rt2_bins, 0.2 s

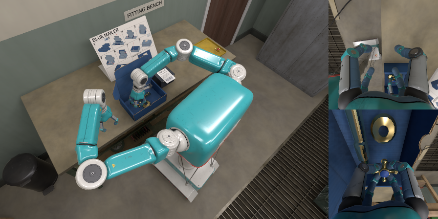R 395 162 914, 2 19 -98, -61 78 14, 16, tips 0 -13 122, 17 0 122, 0 17 122, -13 0 122. L 361 379 1019, 1 1 -100, 80 60 1, 68, tips 0 41 123, 40 0 123, 0 -40 123, -40 0 123. Base. Camera -107 496 1820, 33 -40 -85, -73 -69 3

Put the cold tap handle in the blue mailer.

0 128 128 105 128 128 128 252 128 128 127 127 128 127 128 127 127 128 128 127 128 128 128 128 128 128 116 128 128 128 128 128 128 128 128 128 128 128 128 128 128 128
